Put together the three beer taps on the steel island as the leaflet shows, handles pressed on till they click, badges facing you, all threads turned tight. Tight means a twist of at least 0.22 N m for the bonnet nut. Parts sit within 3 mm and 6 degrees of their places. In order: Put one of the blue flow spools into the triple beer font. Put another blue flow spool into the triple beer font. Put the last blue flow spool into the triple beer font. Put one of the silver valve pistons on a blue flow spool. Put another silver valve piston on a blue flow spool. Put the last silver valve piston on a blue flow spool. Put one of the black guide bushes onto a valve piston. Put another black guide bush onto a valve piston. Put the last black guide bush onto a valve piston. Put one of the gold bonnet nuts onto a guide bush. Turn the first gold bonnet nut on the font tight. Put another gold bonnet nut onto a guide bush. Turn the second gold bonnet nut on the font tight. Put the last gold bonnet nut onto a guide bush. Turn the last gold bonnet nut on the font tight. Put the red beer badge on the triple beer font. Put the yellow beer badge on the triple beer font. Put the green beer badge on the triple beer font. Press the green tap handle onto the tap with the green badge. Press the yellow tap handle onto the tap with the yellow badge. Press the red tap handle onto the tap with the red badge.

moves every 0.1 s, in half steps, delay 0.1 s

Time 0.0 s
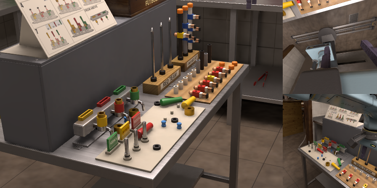C523 R602605688500600500544500590072e656543628

hold
B500503500
B500511500
B500522500
B500533500
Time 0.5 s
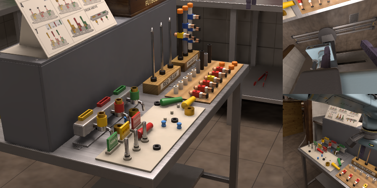C523 R600605684500600500544500590072e654543624

B500542500
B500550500
B501557501
B501561501
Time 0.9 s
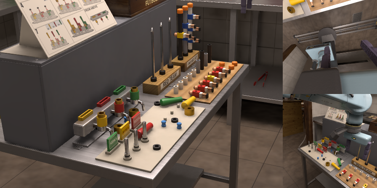C523 R591605665500600500544500590072e645543605

B500563500
B500564500
B500564500
B500561501
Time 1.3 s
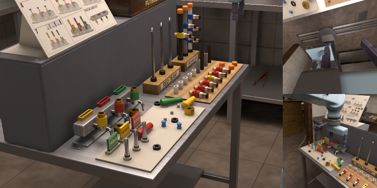C523 R578605640500600500544500590072e632543580

B501556501
B501549500
B500540500
B500531500
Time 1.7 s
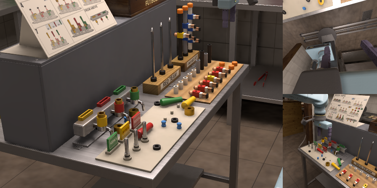C523 R568605620500600500544500590072e622543561

B500521500
B500510500
hold
hold
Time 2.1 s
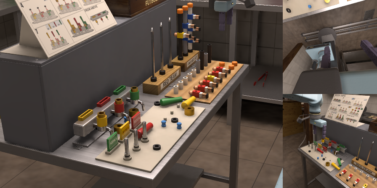C523 R565605615500600500544500590072e620543556

hold
hold
hold
R500494500
R500482500e500482500
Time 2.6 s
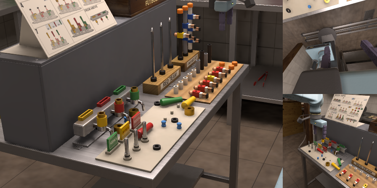C523 R566604616500600500544500590072e620543556

R500466500e500464500
R500452500e500454500
R500448500e500456500
R500452500e500458500
